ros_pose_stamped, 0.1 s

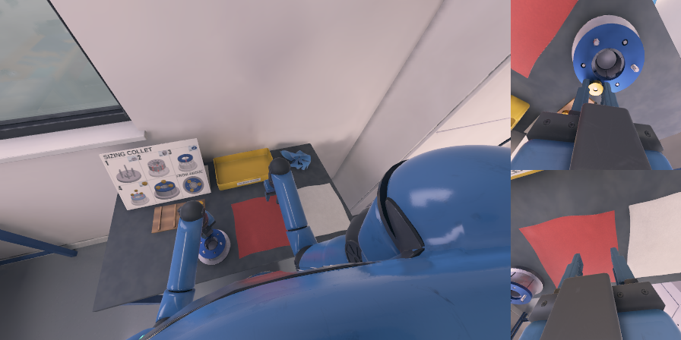R 430 -259 117, 0 1 -100, -15 -99 -1, 54. L 398 70 86, 1 0 -100, -42 91 0, 25. Base. Camera 97 -28 876, 54 -22 -81, -38 -92 0
right_pose: {position: {x: 0.4299, y: -0.2593, z: 0.1171}, orientation: {x: -0.997, y: 0.076, z: -0.002, w: 0.003}}
right_gripper: {position: 0.0538}
left_pose: {position: {x: 0.3978, y: 0.0702, z: 0.0860}, orientation: {x: -0.216, y: 0.976, z: 0.001, w: 0.004}}
left_gripper: {position: 0.0255}
base: {forward: 0.0000, left: 0.0000, turn_left: 0.000}

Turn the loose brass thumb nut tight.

right_pose: {position: {x: 0.4301, y: -0.2593, z: 0.1170}, orientation: {x: -0.997, y: 0.076, z: -0.002, w: 0.003}}
left_pose: {position: {x: 0.3980, y: 0.0702, z: 0.0858}, orientation: {x: -0.063, y: 0.998, z: 0.000, w: 0.004}}
left_gripper: {position: 0.0216}
